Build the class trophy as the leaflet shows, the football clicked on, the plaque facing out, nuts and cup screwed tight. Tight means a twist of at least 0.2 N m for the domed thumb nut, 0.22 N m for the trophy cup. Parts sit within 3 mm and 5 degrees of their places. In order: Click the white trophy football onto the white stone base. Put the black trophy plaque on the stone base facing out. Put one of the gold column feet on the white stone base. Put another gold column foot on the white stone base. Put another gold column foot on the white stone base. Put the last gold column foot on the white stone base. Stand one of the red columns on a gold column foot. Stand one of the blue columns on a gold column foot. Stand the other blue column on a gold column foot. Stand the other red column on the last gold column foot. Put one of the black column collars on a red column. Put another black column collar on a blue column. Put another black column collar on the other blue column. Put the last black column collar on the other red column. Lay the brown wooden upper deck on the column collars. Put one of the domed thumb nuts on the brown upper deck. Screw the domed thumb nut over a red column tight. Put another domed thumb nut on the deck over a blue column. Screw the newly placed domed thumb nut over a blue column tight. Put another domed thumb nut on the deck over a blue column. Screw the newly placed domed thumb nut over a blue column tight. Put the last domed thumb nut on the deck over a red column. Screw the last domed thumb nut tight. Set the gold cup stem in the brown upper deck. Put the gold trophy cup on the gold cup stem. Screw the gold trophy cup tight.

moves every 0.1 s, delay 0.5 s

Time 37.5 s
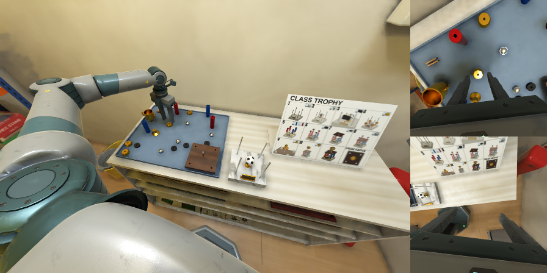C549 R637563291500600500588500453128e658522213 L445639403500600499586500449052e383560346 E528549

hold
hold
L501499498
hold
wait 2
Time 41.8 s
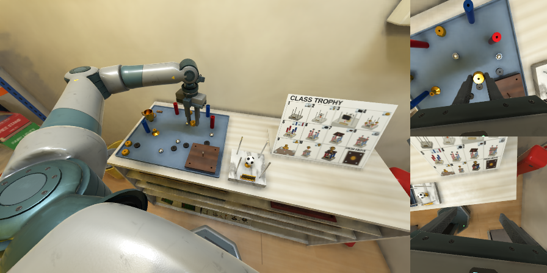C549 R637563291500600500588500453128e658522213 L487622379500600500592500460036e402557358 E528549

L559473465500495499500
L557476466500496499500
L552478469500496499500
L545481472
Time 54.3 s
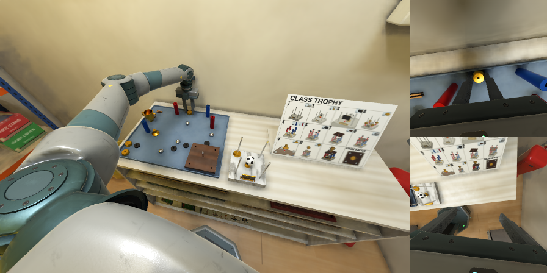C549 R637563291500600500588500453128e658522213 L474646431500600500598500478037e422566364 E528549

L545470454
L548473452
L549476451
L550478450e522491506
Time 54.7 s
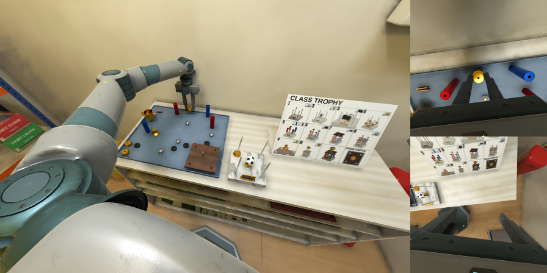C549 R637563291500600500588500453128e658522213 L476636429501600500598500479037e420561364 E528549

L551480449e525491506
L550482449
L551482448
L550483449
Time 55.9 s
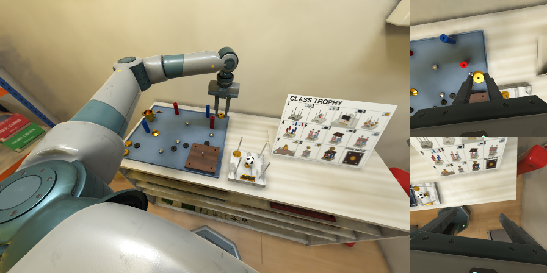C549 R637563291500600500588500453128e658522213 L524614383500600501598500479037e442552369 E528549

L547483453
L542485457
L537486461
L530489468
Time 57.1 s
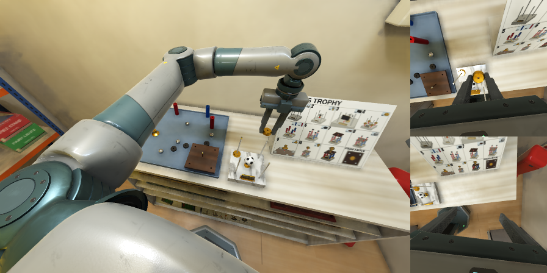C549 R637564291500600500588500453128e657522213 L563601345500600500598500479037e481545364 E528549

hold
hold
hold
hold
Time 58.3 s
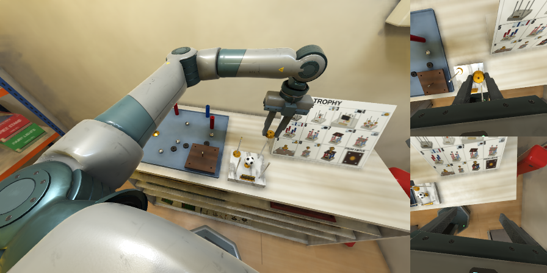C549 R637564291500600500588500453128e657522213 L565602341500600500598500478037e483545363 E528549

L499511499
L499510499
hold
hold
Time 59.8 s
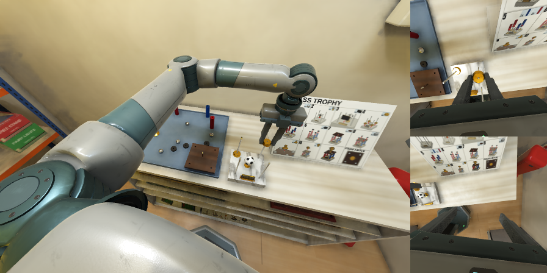C549 R637564291500600500588500453128e657522213 L564611339500600500598500478037e483551364 E528549

L498551499
L498543499
L499531499
L499520500
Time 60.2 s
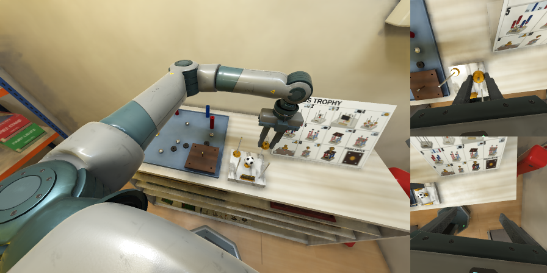C549 R637564291500600500588500453128e657522213 L564618339500600500598500478037e483555363 E528549

hold
L499504500
hold
hold
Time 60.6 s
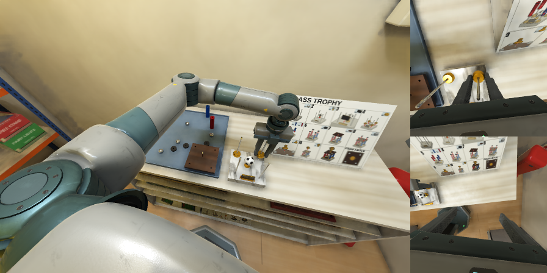C549 R637564291500600500588500453128e657522213 L564635339500600500598500479037e482565363 E528549

hold
L498499499500500500515
L498499499500500500511
hold
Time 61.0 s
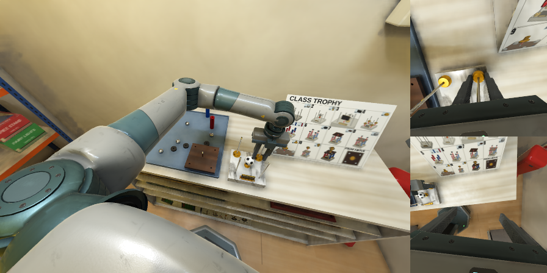C549 R637564291500600500588500453128e657522213 L564640339500600500598500479037e482568362 E528549

hold
hold
hold
L499493500
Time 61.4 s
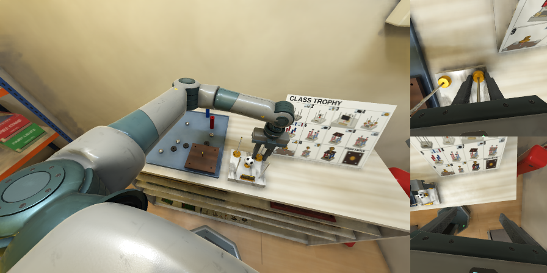C549 R637564291500600500588500453128e657522213 L564641339500600500598500479048e482568362 E528549

L499484500
L499469500
L499454499
L499441499
L499433499
L496430500
L491431500
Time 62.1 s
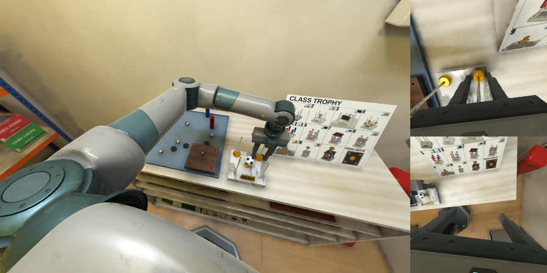C549 R637564291500600500588500453128e657522213 L564639339500600500598500479048e482567362 E528549

L476442501
L460457502
L444477503
L434493505
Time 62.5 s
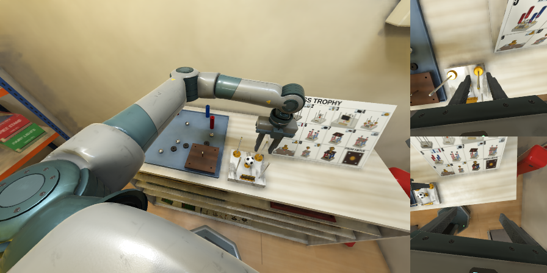C549 R637564291500600500588500453128e657522213 L564623339501600500598499479048e482558363 E528549

L428504505e436503510
L426509505500500501496
L426510504
L426511504
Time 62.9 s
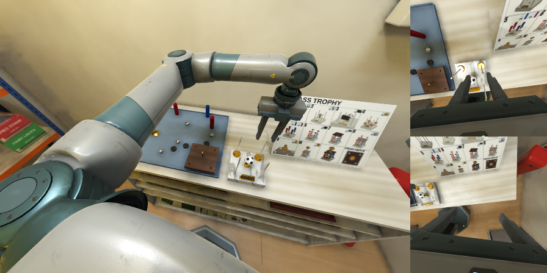C549 R637564291500600500588500453128e657522213 L558603339501600500598499479048e477546365 E528549

L426513504
L426515504
L426516504499500501500
L427517504e423510482
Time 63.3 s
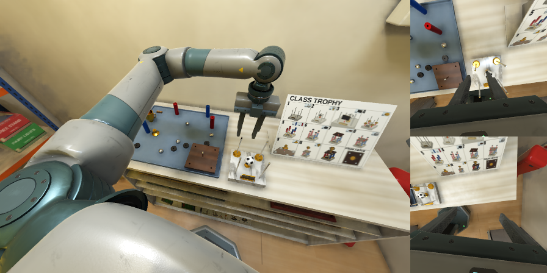C549 R637563291500600500588500453128e658522213 L538602341501600501598499479043e458546369 E528549

L427516505e422507477
L427516504
L427516504
L428515504
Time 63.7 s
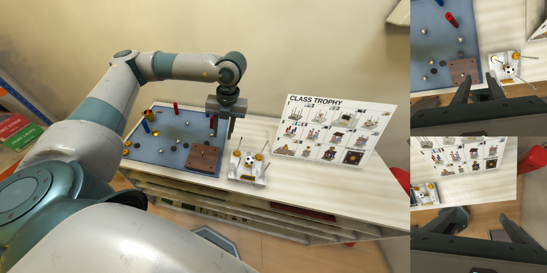C549 R637563291500600500588500453128e658522213 L514606343501600501598499478044e434549368 E528549

L428516504
L428515504e428502448
L428516504e433498444
L428515504
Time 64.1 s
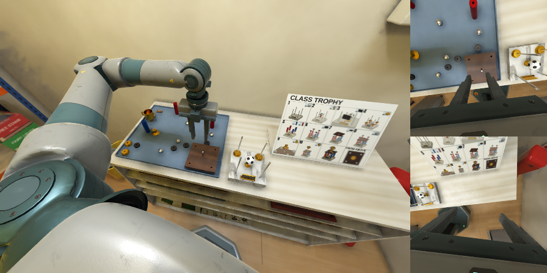C549 R637562291500600500588500453128e658521213 L491610345501600500598499478044e408551361 E528549

L428516504
L428515504
L428515504
L428515504
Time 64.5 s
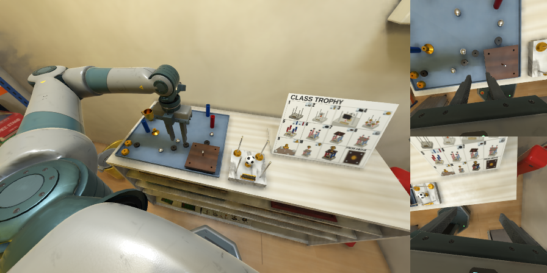C549 R637562291500600500588500453128e658521213 L469615346501600500598499478044e383553347 E528549

L428515504
L428515504e471489440
L430515504e477491445
L433515504
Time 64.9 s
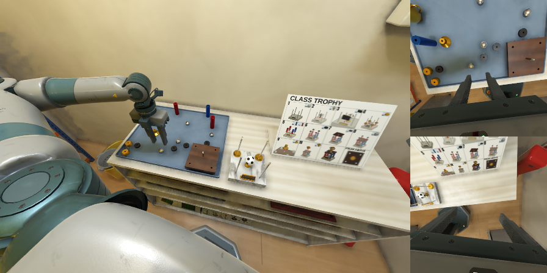C549 R637563292500600500588500453128e658522213 L446622348500600500598499478044e363552326 E528549

L440517503
L449519503
L463521502
L476522501
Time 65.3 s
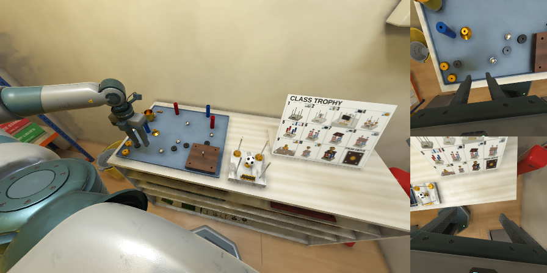C549 R637563292500600500588500453128e658522213 L420628350500600500598500478044e349548301 E528549

L487519500
L494514499
L498508499
hold
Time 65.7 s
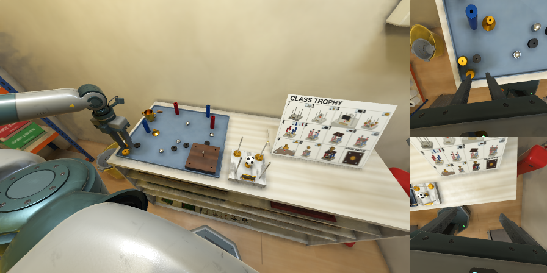C549 R638563292500600500588500453128e658522214 L401633352500600500598499478044e346545290 E528549

hold
hold
hold
hold
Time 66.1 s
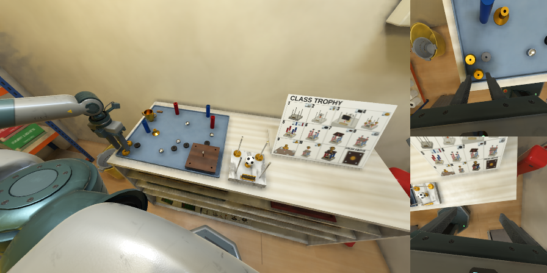C549 R638563292500600500588500453128e658522214 L397639352500600500598500478044e346544290 E528549

hold
L501499499
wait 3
L500505499
L500511499
L500517500
L500518500e502507508
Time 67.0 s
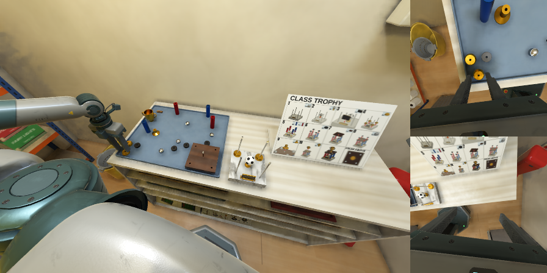C549 R638563292500600500588500453128e658522214 L397640352500600500598500478044e346544290 E528549

Le501504505
L501506499
hold
hold
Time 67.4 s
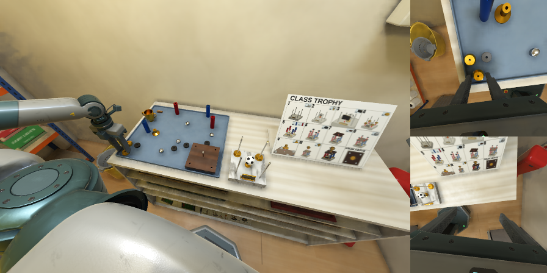C549 R638563292500600500588500453128e658522214 L397642352500600500598500478044e346545291 E528549

hold
L500499499500500500460
L500499499500500500460
L500499499500500500463
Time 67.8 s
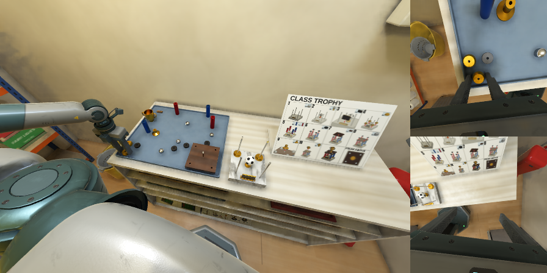C549 R638563292500600500588500453128e658522213 L397647352500600500598500478044e346546292 E528549

hold
hold
hold
L500493499
L501484500
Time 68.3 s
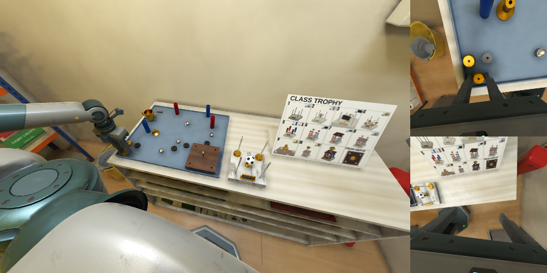C549 R638563292500600500588500453128e658522214 L397647352500600500598500478037e346546292 E528549

L504469500
L511458501500501500500
L527457501500502500500
L545463501500504500500e508508526
L560472500500505500500e513511540
L568478497500506500500e518515551
L572481493500506500500
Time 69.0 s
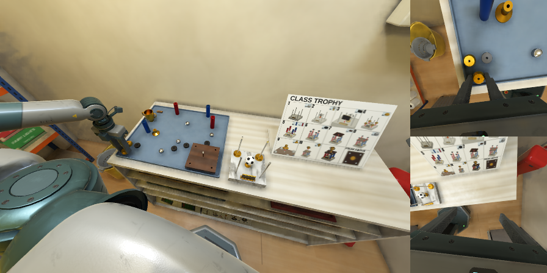C549 R638563292500600500588500453128e658522214 L397643352500600500598500478037e346545291 E528549

L572482490500506500500
L572482488500505499500
L572482487499505499500
L573482486499505499500
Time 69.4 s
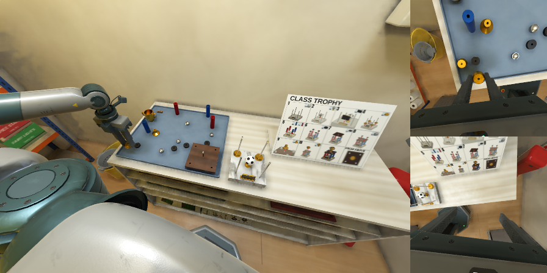C549 R638563292500600500588500453128e658522214 L409631353500600500597500475037e348547297 E528549

L573482484499506500500
L572483484500506500500
L571483482500506500500e565504564
L571483482500506499500e573499560
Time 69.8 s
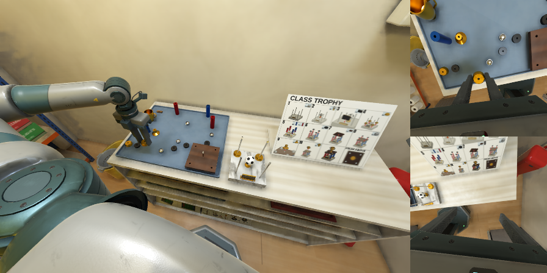C549 R637563292500600500588500453128e658522213 L432625350499600501595501469037e356550315 E528549

L571482482500506499500
L571483481500506500500
L571482481500505500500
L571482480500505499500
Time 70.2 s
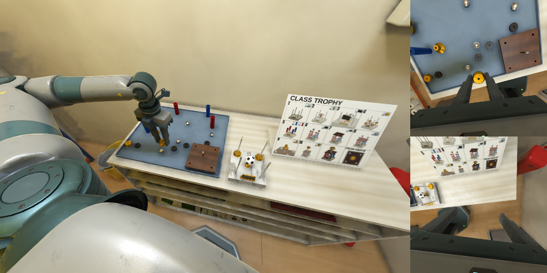C549 R637563292500600500588500453128e658522213 L455619346499600500593500464037e372554336 E528549

L571482480500505499500e587491532
L571482480500506499500e587488524
L571483480500506499500e586488518
L570483479500506499500e585487511
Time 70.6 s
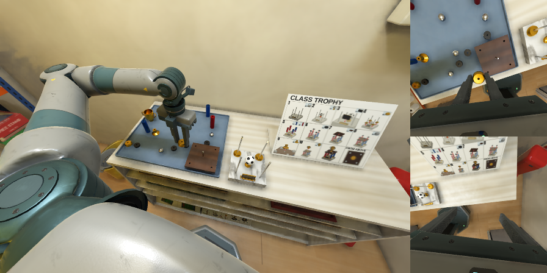C549 R637563291500600500588500453128e658521213 L478614341500600500591501458037e395553355 E528549

L570484479500506499500
L570486479500505499500
L571488479500505499500
L569491478500505499500
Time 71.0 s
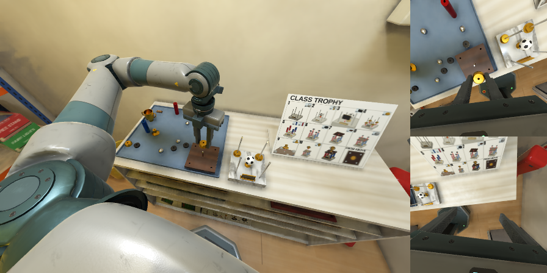C549 R637563291500600500588500453128e658521213 L504608334499600500588501452037e431549368 E528549

L567493479500506499500
L561494481500505499500
L554494483500505499500
L545495486
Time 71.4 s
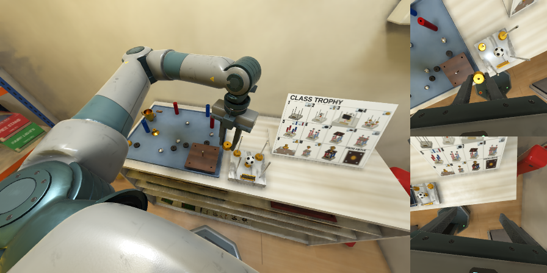C549 R637563291500600500588500453128e657521213 L524603329499600500585501447037e451545369 E528549

L536496489500503499500e534494488
L525497492e524496491
L516498495
L508499497
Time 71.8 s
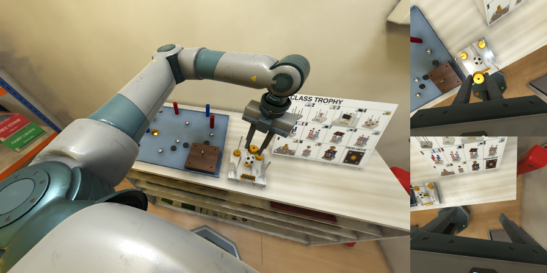C549 R637562291500600500588500453128e657521213 L546600322499600500581501442037e475544366 E528549

hold
L500499499
hold
hold
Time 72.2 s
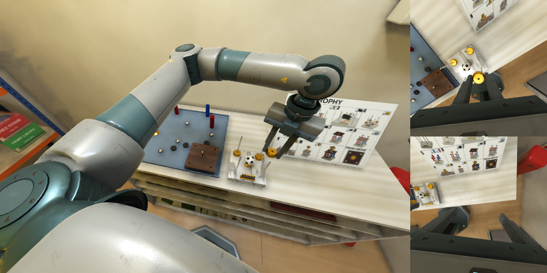C549 R637563291500600500588500453128e657521213 L559599318499600500579500439037e487542362 E528549

hold
hold
L497499500
hold
hold
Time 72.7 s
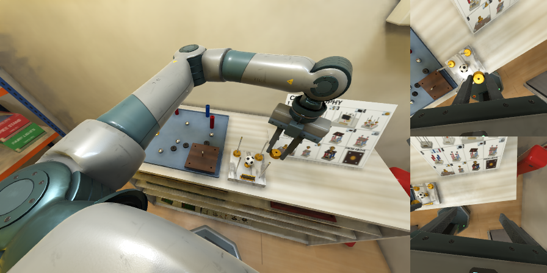C549 R637563291500600500588500453128e657521213 L562600317500600500579500439037e489543361 E528549

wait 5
L496503496
L493508492
L491513490
L492515490
L494515492
L496514495
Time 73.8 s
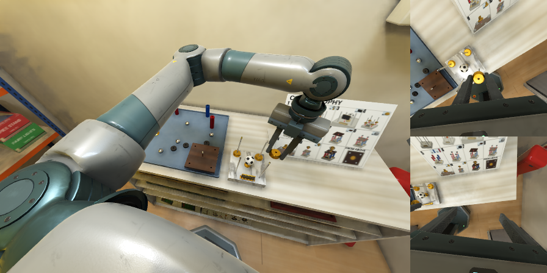C549 R637563291500600500588500453128e657521213 L561600317500600500579500439037e489543361 E528549

L497513498
L498512499
L498511500
L499509500
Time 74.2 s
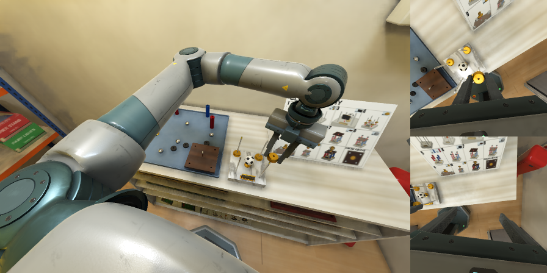C549 R637563291500600500588500453128e657521213 L559603315500600500579500439037e489545361 E528549

L499506500
L499503499
hold
hold
